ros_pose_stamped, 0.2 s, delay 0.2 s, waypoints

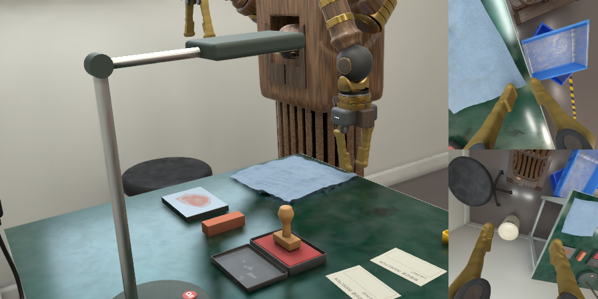R 430 34 1062, 0 0 -100, 0 100 0, 100. L 297 460 797, 0 0 -100, -100 7 0, 26. Camera 1015 1223 1169, -45 -84 -31, -87 49 -7
right_pose: {position: {x: 0.4295, y: 0.0338, z: 1.0616}, orientation: {x: 0.000, y: -1.000, z: 0.001, w: 0.000}}
right_gripper: {position: 0.1000}
left_pose: {position: {x: 0.2968, y: 0.4604, z: 0.7974}, orientation: {x: -0.681, y: 0.732, z: 0.002, w: 0.001}}
left_gripper: {position: 0.0255}

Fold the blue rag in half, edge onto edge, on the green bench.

right_pose: {position: {x: 0.4297, y: 0.0346, z: 1.0618}, orientation: {x: 0.000, y: -1.000, z: 0.001, w: 0.000}}
left_pose: {position: {x: 0.2968, y: 0.4604, z: 0.7934}, orientation: {x: -0.684, y: 0.730, z: 0.002, w: -0.001}}
